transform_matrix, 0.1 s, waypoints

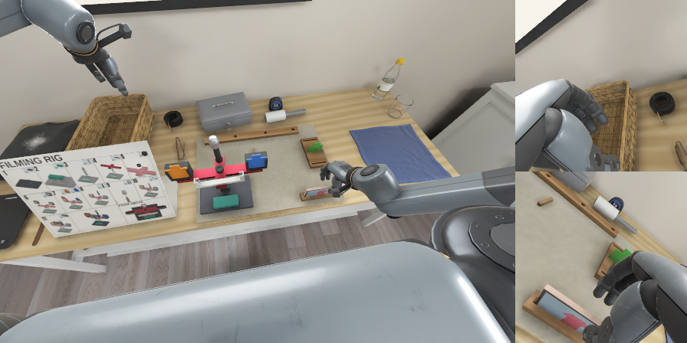R 386 -313 107, -1 1 -100, 100 -1 -1, 37, tips 17 20 123, 26 73 124, 6 73 124, -13 40 66. L 689 299 359, 0 0 -100, -87 -49 0, 40, tips 17 -18 123, 26 -75 124, 6 -75 125, -13 -40 67. Base. Head -10 58. Camera 118 -12 700, 52 -9 -85, -17 -98 0
right matrix: 0.012 1.000 -0.007 0.386 1.000 -0.012 0.012 -0.313 0.012 -0.007 -1.000 0.107; gripper: 0.037; thumb: 0.017 0.020 0.123; index: 0.026 0.073 0.124; middle: 0.006 0.073 0.124; ring: -0.013 0.040 0.066
left matrix: 0.495 -0.869 0.001 0.689 -0.869 -0.495 -0.001 0.299 0.001 0.000 -1.000 0.359; gripper: 0.040; thumb: 0.017 -0.018 0.123; index: 0.026 -0.075 0.124; middle: 0.006 -0.075 0.125; ring: -0.013 -0.040 0.067
base: 0.000 0.000 0.000
head: -0.175 1.017

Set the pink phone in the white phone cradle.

right matrix: 0.011 1.000 -0.008 0.387 1.000 -0.011 0.012 -0.312 0.011 -0.008 -1.000 0.085; gripper: 0.027; thumb: 0.017 0.025 0.123; index: 0.026 0.067 0.125; middle: 0.006 0.066 0.124; ring: -0.013 0.040 0.067
left matrix: 0.495 -0.869 0.000 0.689 -0.869 -0.495 -0.001 0.299 0.001 0.000 -1.000 0.359; gripper: 0.041; index: 0.026 -0.075 0.125; middle: 0.006 -0.076 0.125; ring: -0.013 -0.041 0.066
base: 0.000 0.000 0.001
head: -0.175 1.015
